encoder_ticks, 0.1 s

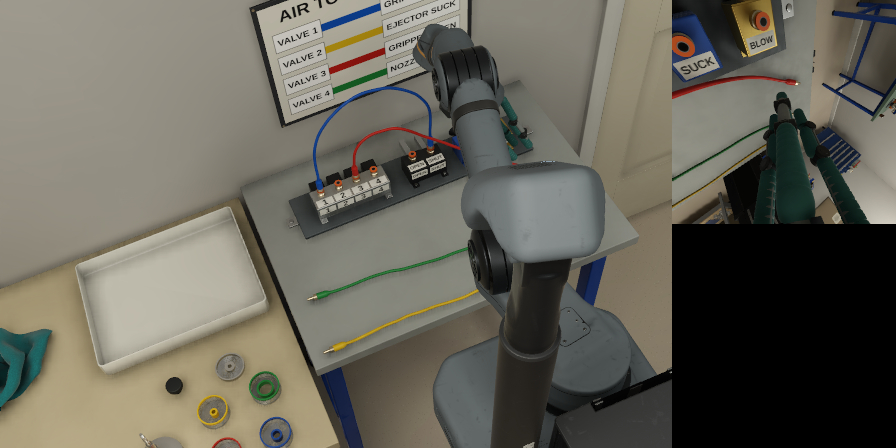R joints -8 20 68 62 -54 78 -47, 605 -207 98, -27 -44 -86, 54 -81 24, 28. Torso joints 869. Base. Camera -339 367 1403, 57 -11 -81, -35 -93 -13
1952,2281,2820,2749,1432,2934,1511,28,869,0,0,2048

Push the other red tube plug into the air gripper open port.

1975,2271,2886,2702,1384,2937,1548,28,869,0,0,2048
